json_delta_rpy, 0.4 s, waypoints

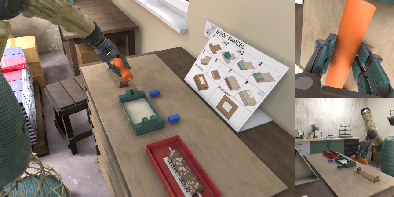R 636 155 121, 53 9 -84, -83 -12 -54, 41. Camera 496 -810 675, 21 77 -60, 97 -26 1

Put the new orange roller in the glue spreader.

{"arm": {"position": {"x": 21.5, "y": -147.5, "z": -4.3}, "rotation": {"roll": 0.1, "pitch": -1.7, "yaw": -0.1}, "grip": 0.28}}
